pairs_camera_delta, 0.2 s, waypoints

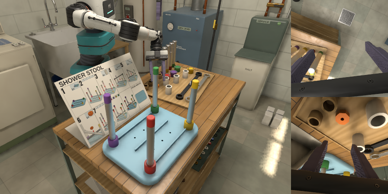R 74 -104 1119, 6 100 -2, 100 -6 7, 59. L 100 -601 1412, 0 83 55, 15 -55 82, 128. Base. Camera 618, 0 -83 -55

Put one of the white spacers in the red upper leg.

R: position x=+26 y=-8 z=-1 rotation rx=+0.0 ry=-5.4 rz=-3.6 | L: position x=+0 y=+0 z=+0 | base forward=+0 left=+0 turn_left=+0.0
